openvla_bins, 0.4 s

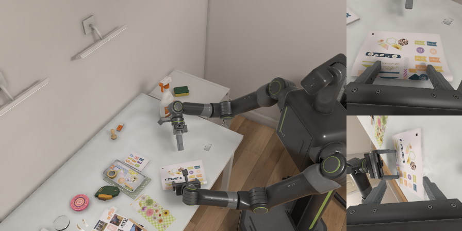R 37 165 1669, 12 99 -13, -6 13 99, 80. L 57 325 1608, -8 -8 99, 99 -11 7, 100. Camera 1436, -2 -72 -70

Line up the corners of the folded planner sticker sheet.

129 128 127 128 128 128 185 149 112 115 128 128 128 232
